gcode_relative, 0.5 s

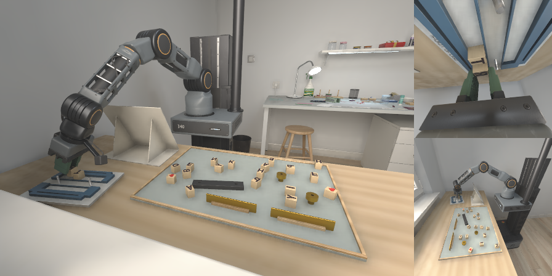R 639 -199 52, 9 -49 -87, 98 18 0, 23. Base. Camera 996 361 312, -89 -31 -33, -32 95 -1

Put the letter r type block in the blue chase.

G91 G1 X-1.2 Y0.1 Z-10.9 A0.0 B0.0 C0.0 S0.0
